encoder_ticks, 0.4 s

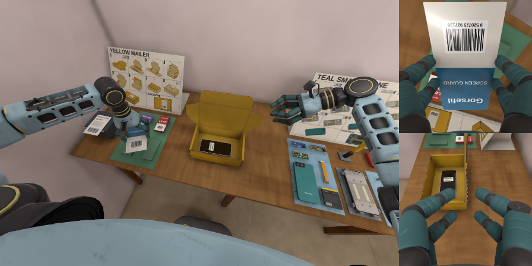R joints 49 41 -34 71 106 -87 17, 555 -187 219, 1 82 -58, 100 -2 0, 25, tips 18 -21 131, 19 21 131, -19 21 131, -19 -20 131. L joints 59 78 -70 115 79 -82 -30, 407 345 126, 0 0 -100, -39 92 0, 74, tips 19 45 131, 19 -46 131, -19 -45 131, -19 45 131. Torso joints 742. Base. Head 12 55. Camera 124 16 628, 56 12 -82, 21 -98 0
2608,2513,1659,2856,3251,1057,2236,25,18,-21,131,19,21,131,-19,21,131,-19,-20,131,2714,2938,1247,3356,2950,1111,1702,74,19,45,131,19,-46,131,-19,-45,131,-19,45,131,742,0,0,2048,2184,2673

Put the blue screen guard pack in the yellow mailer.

2608,2514,1659,2857,3252,1057,2237,26,18,-21,131,19,21,131,-19,21,131,-19,-21,131,2727,2838,1244,3378,2921,1068,2049,59,19,30,130,19,-22,129,-19,-21,129,-19,22,129,742,0,0,2048,2184,2673
